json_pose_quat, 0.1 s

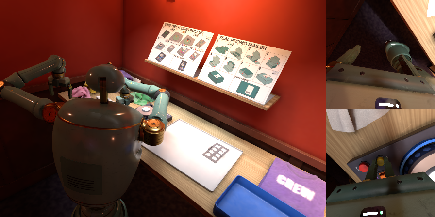R 523 43 67, 0 0 -100, 73 -69 0, 20. L 366 399 199, 0 1 -100, 0 -100 -1, 110. Base. Camera -673 -365 826, 87 10 -49, 18 -98 11
{"right": {"position": [0.523, 0.043, 0.067], "rotation": [0.001, 0.919, 0.395, 0.001], "gripper": 0.020}, "left": {"position": [0.366, 0.399, 0.199], "rotation": [0.003, -1.000, -0.001, 0.001], "gripper": 0.110}, "base": [0.000, 0.000, 0.000]}

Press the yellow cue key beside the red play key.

{"right": {"position": [0.523, 0.043, 0.063], "gripper": 0.000}}
